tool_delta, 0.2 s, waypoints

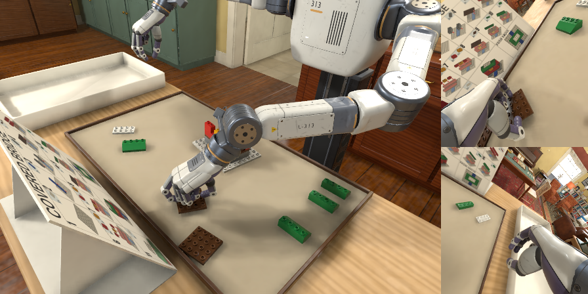R -223 338 968, 0 100 1, -86 0 -52, 17, tips 15 30 124, 24 63 125, 7 63 125, -10 40 66, -21 39 60. L -55 501 482, 0 100 0, 97 0 25, 30, tips 16 -16 108, 16 -78 109, 7 -44 66, -10 -40 58, -21 -39 53. Base. Camera 519, 2 59 81, 100 -3 0

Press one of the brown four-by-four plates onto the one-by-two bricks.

R500500500500500500501t500500500i500500500m500500500r500500499l499501499 L501502477500500500485t500495499i501505499m500500498r500500499l500499499 B500501500
